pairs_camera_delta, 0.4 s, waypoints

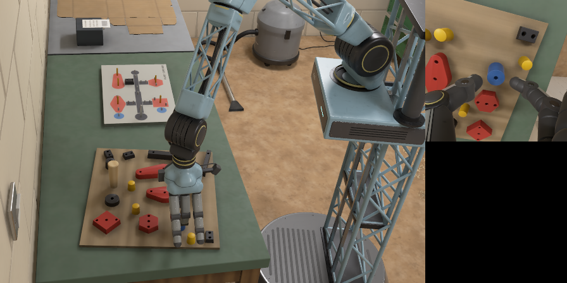R -89 191 1542, -8 79 61, 22 61 -76, 44, tips 0 -35 176, 30 122 160, 0 33 178, -30 123 158. Base. Camera 2031, 9 -79 -61

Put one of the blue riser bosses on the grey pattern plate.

position x=-2 y=+17 z=+13 thumb thumb_x=+0 thumb_y=+1 thumb_z=+0 index index_x=+0 index_y=+4 index_z=-4 middle middle_x=+0 middle_y=-1 middle_z=+0 ring ring_x=+0 ring_y=+2 ring_z=-1 | base forward=+0 left=+0 turn_left=+0.0
